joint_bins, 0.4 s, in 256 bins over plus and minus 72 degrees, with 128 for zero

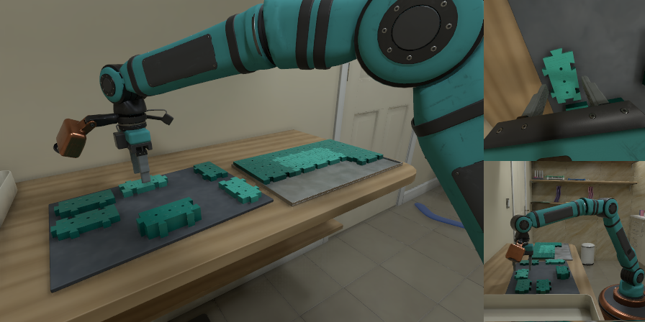R joints -26 27 74 0 78 -65, 836 379 51, 0 0 -100, -100 -1 0, 65. Camera 177 508 316, 77 -52 -36, -57 -82 -2

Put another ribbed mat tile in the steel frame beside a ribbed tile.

128 128 131 128 125 128 150
